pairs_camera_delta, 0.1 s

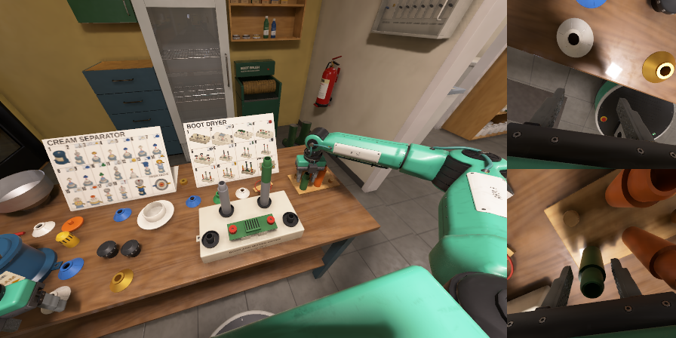R 234 45 760, 0 74 67, 100 0 0, 54. L -508 343 396, 0 74 67, 91 -28 31, 74. Base. Head -15 42. Camera 616, 0 -74 -67

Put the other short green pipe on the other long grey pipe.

R: position x=+1 y=-1 z=+0 grip=-30 | L: position x=+0 y=+0 z=+0 | base forward=+0 left=+0 turn_left=+0.0
